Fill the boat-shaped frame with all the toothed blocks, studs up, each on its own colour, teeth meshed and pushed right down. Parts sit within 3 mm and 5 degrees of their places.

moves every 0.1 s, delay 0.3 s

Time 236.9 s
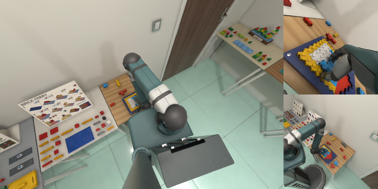C564 R489735343501600506442496581051t516513624i521579625m504579625e487605352

R504480496500489490500i500499500m500498500
R509488491500478482500i500497500m499495500
R511495489500472478500
R510498490499472480500i500498500m500497500
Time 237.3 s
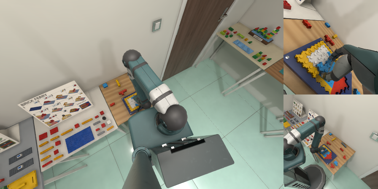C564 R490729342507600506436500577057t516513624i521584625m505586625e487596351

R507503493499482487500
R503507498
R501510500
R500511500500500500500
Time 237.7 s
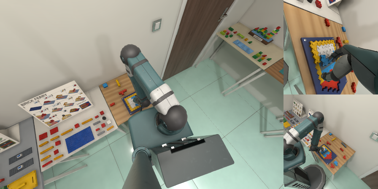C564 R495728339530595512416520550053t515513624i521581625m504581625e486590349

R500511500
R500511500
R500512500
R501513500
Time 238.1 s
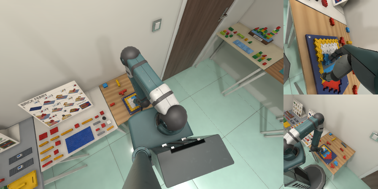C564 R495732339530595513415520549052t515513624i521580625m504581625e486594350

R502510500
R504509500i502504501
Ri502505501
Ri503506502
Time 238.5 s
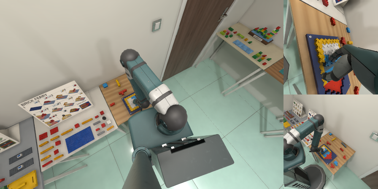C564 R494734339528595514415518550050t515513624i519577624m504579625e485597350

R505506500t500499500i503509502m499504501
R505498500i504510502
R504490503498501498500i504510501m499504501
R500490514498504499500i504508500m500501500
R496494527497508500500i500502500m501499500
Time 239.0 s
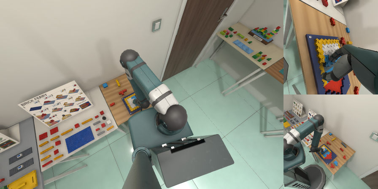C564 R494734339528595514415518550052t515513624i520578625m504581625e485597350

R491498544497513502500i498497499
R488499557496516503500i498495500
R487499564496517503500
R487498565496516504500i499498500
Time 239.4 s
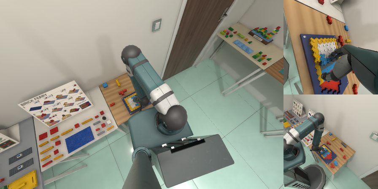C564 R493731346530595508420520556057t515512624i523587626m504583626e490589352

R487498565497515504500
R487499564497515504500
R487499561498514504500
R488499559499513504500
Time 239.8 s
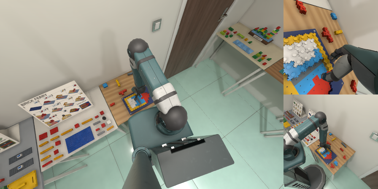C564 R487731372525597496434520572055t515512624i521582626m504582626e497585354

R488499559499512504500
R487499562498512504500
R487499563499512505500
R488499561499512505500
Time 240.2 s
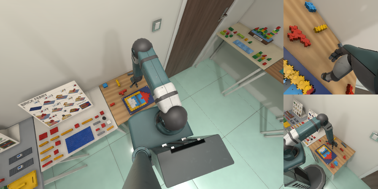C564 R482730397518598488449520583055t515512624i521582625m504582626e501590357

R490499549500510504500
R493499534500506503500
R496499518501503502500
hold
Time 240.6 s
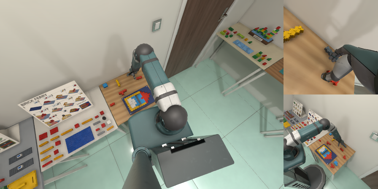C564 R476730423509598482463520591055t515512624i521582625m504582626e503602360

hold
R501500500500500500500
hold
R500500500
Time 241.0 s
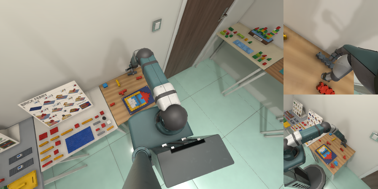C564 R474730429506598482467519592055t515512624i521582625m504582626e504605360

hold
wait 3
R499507500
R498513500
R498514499
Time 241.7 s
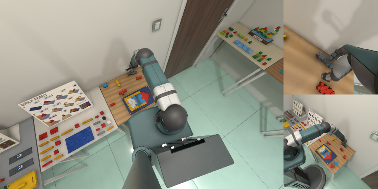C564 R475730429506598482467519592055t515512624i521582625m504582626e504605360

R499510499
R499506495500499500500
R498504490
R496503486500498500500
